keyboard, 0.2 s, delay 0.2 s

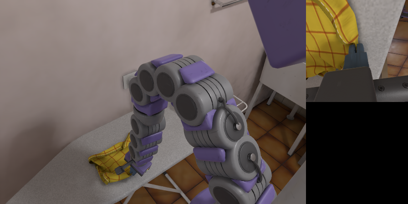R -65 877 518, -19 97 16, 74 25 -63, 2. Base. Camera 1782, 1 68 73, 100 -1 0

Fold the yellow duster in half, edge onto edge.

> x1
